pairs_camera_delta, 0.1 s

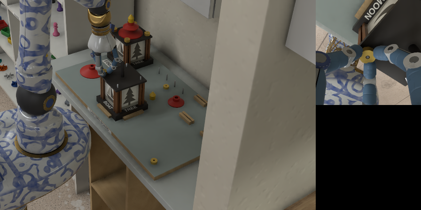R -182 -118 1781, 1 79 61, 69 44 -57, 15, tips 0 -17 146, 12 9 146, -11 9 146. Base. Camera 1173, 5 -78 -62

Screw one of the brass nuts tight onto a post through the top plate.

position x=+0 y=+0 z=+0 rotation rx=-0.1 ry=+1.6 rz=+1.2 grip=-15 thumb thumb_x=+0 thumb_y=+14 thumb_z=-7 index index_x=-16 index_y=-7 index_z=-9 middle middle_x=+11 middle_y=-17 middle_z=-10 | base forward=+0 left=+0 turn_left=+0.0
